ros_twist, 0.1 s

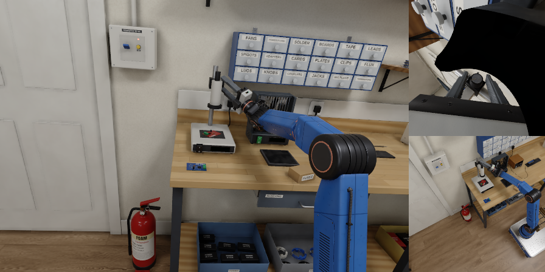R 526 -934 277, 62 -66 41, 0 -53 -85, 54. Camera 710 260 508, -9 -91 -40, -99 6 8

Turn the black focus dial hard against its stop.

twist: {linear: {x: 0.000, y: 0.000, z: 0.000}, angular: {x: 0.00, y: 0.00, z: 0.00}}
gripper: {position: 0.020}
